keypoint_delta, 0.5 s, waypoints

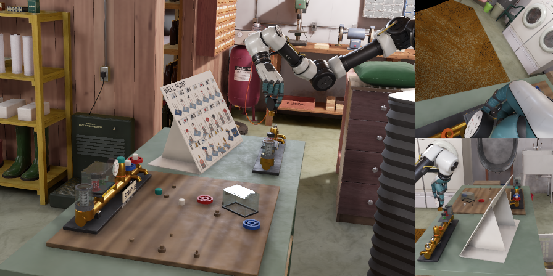R 251 397 1860, 0 100 -1, 47 -1 -88, 27, tips 15 19 125, 16 75 126, 6 45 62, -10 43 56, -22 42 51. Base. Camera 1482, 1 28 96, 100 -4 0

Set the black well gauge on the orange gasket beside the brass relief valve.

R509563491505500486491501513t503524494i502475494m500499501r500500500l501499501 B500500500
